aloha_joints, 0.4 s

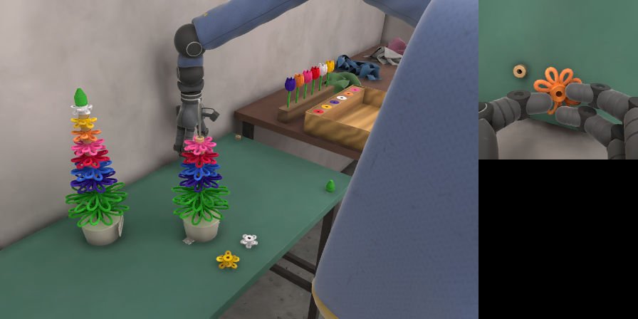R joints 104 17 -126 85 -60 15 42, 854 -74 44, -1 -1 -100, -45 89 0, 8, tips 0 -18 158, 15 17 160, -15 7 159. Torso joints 591. Camera -119 553 674, 67 -56 -49, -63 -78 3
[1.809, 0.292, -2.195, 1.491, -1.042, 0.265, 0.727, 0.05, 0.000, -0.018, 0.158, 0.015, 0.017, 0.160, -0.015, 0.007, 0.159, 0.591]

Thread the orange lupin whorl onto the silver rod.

[1.926, 0.324, -2.159, 1.618, -1.094, 0.316, 0.772, 0.03, 0.000, -0.016, 0.157, 0.015, 0.015, 0.159, -0.015, 0.007, 0.159, 0.591]
